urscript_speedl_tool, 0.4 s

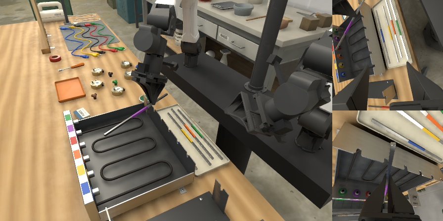R -44 444 623, -23 86 -45, 79 -11 -60, 5. L 185 375 471, -55 78 29, 84 50 23, 75. Camera 1363, 0 61 79, 100 1 0

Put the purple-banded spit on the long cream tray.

speedl(in_tool([0.033, 0.035, -0.009, -0.18, 0.03, -0.70]), a=5) # right
rq_move(255) # right
speedl(in_tool([0.000, 0.000, 0.000, 0.00, 0.00, 0.00]), a=5) # left
rq_move(0) # left
